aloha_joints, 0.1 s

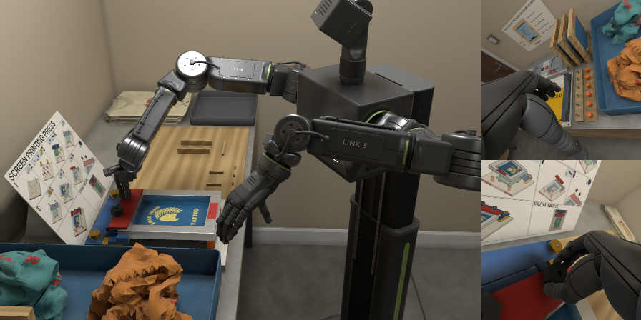R joints 103 33 -133 77 80 -80 132, 586 -336 116, 0 1 -100, 6 -100 0, 27, tips 15 18 104, 19 57 105, 4 57 105, -9 36 47, -18 35 43. L joints 144 65 -127 115 87 -67 49, 502 285 360, 0 0 -100, -100 0 0, 81, tips 13 10 103, 18 -89 104, 3 -90 105, -11 -90 102, -24 -88 86. Torso joints 788. Base. Camera 872 1030 962, -38 -79 -48, -89 45 -2
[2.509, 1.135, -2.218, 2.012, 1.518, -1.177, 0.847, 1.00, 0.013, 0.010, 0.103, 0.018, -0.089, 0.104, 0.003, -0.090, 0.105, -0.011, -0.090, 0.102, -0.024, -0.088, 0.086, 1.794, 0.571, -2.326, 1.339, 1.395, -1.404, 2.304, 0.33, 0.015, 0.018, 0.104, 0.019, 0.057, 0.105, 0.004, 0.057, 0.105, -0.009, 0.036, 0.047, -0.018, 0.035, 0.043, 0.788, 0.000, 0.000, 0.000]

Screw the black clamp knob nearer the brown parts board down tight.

[2.511, 1.137, -2.217, 2.011, 1.520, -1.178, 0.845, 1.00, 0.013, 0.010, 0.103, 0.018, -0.089, 0.104, 0.003, -0.090, 0.105, -0.011, -0.090, 0.102, -0.024, -0.088, 0.086, 1.800, 0.532, -2.359, 1.295, 1.465, -1.415, 2.334, 0.14, 0.017, 0.044, 0.095, 0.017, 0.039, 0.099, 0.005, 0.043, 0.099, -0.009, 0.036, 0.047, -0.018, 0.035, 0.043, 0.787, 0.000, 0.000, 0.000]
